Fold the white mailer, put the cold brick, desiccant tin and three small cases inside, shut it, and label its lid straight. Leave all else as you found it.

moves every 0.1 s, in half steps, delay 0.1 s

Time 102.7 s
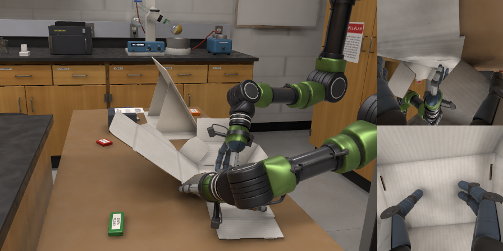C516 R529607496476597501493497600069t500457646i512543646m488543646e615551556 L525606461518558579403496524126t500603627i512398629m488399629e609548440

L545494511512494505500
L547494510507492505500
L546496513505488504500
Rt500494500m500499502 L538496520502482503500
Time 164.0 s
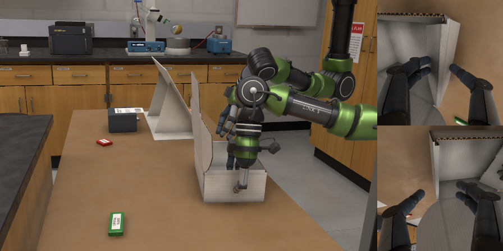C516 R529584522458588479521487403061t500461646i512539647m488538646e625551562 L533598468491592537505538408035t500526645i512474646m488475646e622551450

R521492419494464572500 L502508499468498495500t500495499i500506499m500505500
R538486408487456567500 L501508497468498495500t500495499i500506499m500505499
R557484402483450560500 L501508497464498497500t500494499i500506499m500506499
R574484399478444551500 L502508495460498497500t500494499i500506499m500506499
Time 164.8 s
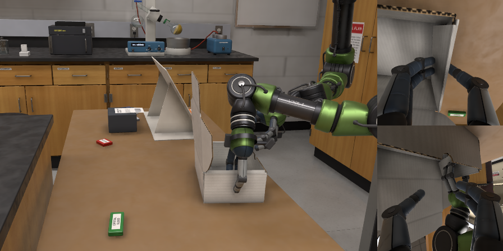C516 R545579492435543437570501428061t500461646i512539647m488538646e637545587 L533600466494600501508502400017t500517643i512483645m488483645e616550454

R608500442482448512500 L502504499t500491497i500508498m500508498
R589504459486456508500 L502506499t500490497i500508498m500509498
R563504474490470503500 L502508499t500489496i500509498m500510497
R536502487 L502510499t500488496i500509498m500510497
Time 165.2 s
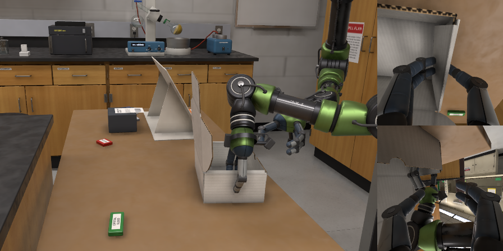C516 R562578483453532418587500450061t500461646i512539647m488538646e635542597 L533601466494600500509500400014t500516643i512485645m488485645e616550454

Lt500487495i500510497m500510497
Lt500486495i500510497m500511497
hold
Lt500485494i500511496m500512496
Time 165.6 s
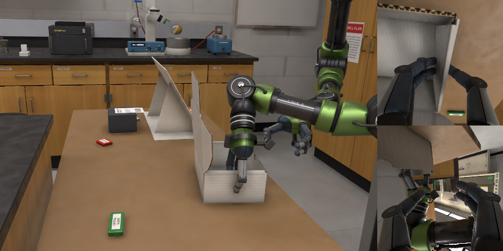C516 R565579482457531415589500454061t500461646i512539647m488538646e635541599 L533601466494600500509500400011t500515643i512486645m488487645e616550454

hold
Lt500485494i500512496m500513495
Lt500484493i500512495
hold
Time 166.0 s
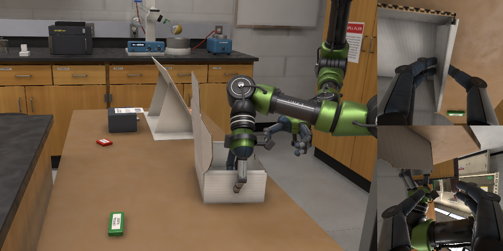C516 R565579482457531415589500454061t500461646i512539647m488538646e635541599 L533601466494600500509500400010t500514643i512487645m488487645e616550454

Lt500482492i500513495m500514494
hold
Lt500482492i500514494m500515493
Lt500481492i500516494m500517493
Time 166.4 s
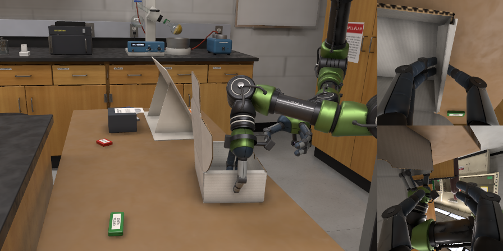C516 R565579482457531415589500454061t500461646i512539647m488538646e635541599 L533601466494600500509500400008t500513642i512488645m488488645e616550454

R495504487 Lt500484493i500514494m500515494
R486512471 Lt500487495i500511496m500512495
R475518452 Lt500489496i500510496m500511496
R469526440 Lt500490497i500509497m500510496
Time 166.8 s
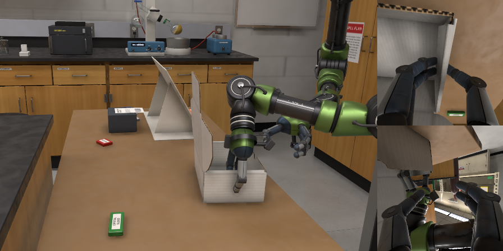C516 R563580479457530415589500455061t500461646i512539647m488538646e634542597 L533601466494600500509500400008t500513642i512488645m488488645e616550454

R466528430 Lt500491497i500508497m500509497
R465528428 Lt500492497i500507497m500508497
R470528439
R480528461 Lt500492498
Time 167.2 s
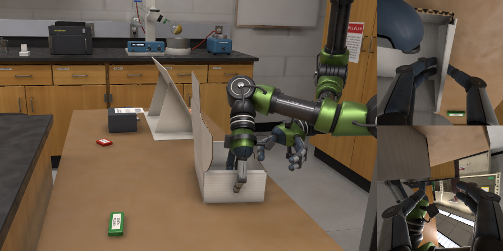C516 R558584468457530415589500454061t500461646i512539647m488538646e631547586 L533601466494600500509500400009t500513642i512488645m488488645e616550454

R491526480 Lm500508497
R496524493 Lt500493498i500507498
R499522498 Lm500507497
R499522503 Li500506498
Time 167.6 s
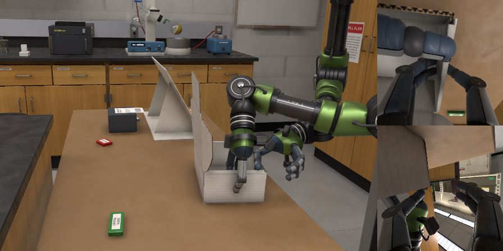C516 R556588464457530415589500454060t500461645i512539647m488538646e629548580 L533601466494600500509500400009t500514643i512488645m488488645e616550454

R500528504
R501534506t500499500
R501542506 Lt500492498i500506498m500507498
R501546506 Lt500492498
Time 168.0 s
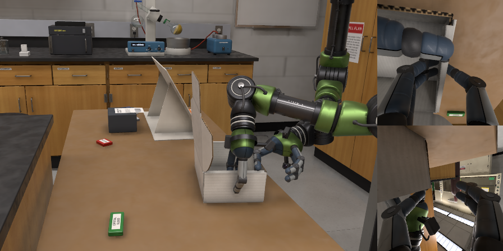C516 R556589464455528415589502454060t500461645i512539647m488538646e628548579 L533601466494600499509500400005t500513643i512490644m488490644e616550454

R501546506t500499501
hold
Lt500492497
Rt500499502
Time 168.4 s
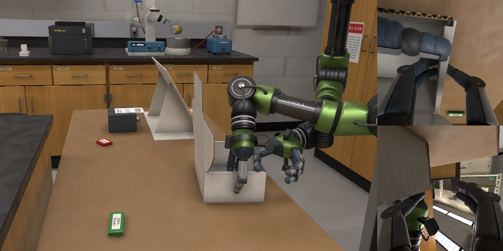C516 R556590465454526415589505454061t500461645i512539647m488538646e628549579 L533601466494600499509500400005t500513643i512490645m488490645e616550454

hold
hold
hold
R498522505t500493501i500505500m500505501 Lt500494498i500503499m500504498
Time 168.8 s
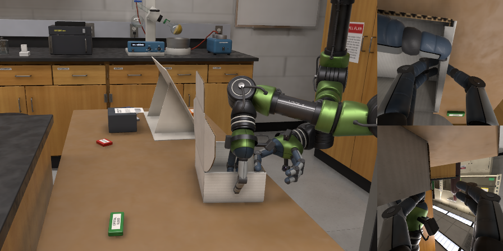C516 R556590465454526415589506454061t500461646i512539647m488538646e628549579 L533601466494600499509500400005t500513643i512490645m488490645e616550454

R498502505t500483500i500513499m500513500 Lt500498500i500501500m500501500
R500482509t500480500i500512500 Lt500501500i500499500m500499500
R505462518t500478499 Lt500503500i500498500m500498500
R521442541t500492499 Lt500504500i500496500m500496500
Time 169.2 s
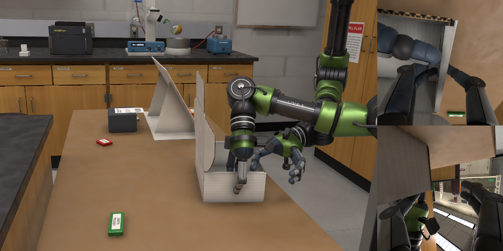C516 R556589466456530415589502454086t500446646i512549647m488549647e629549580 L533602466494600500509500400007t500514643i512489645m488489645e616550454

R536444569t500503499 Lt500505500i500494500m500494500
R538452589495508491500t500506500 L503498501500500500500t500515502i500484501m500484501
R528460595489520484500t500505500 Lt500523502i500477501m500477501
R506470588477534471500 Lt500529502i500471501m500471501
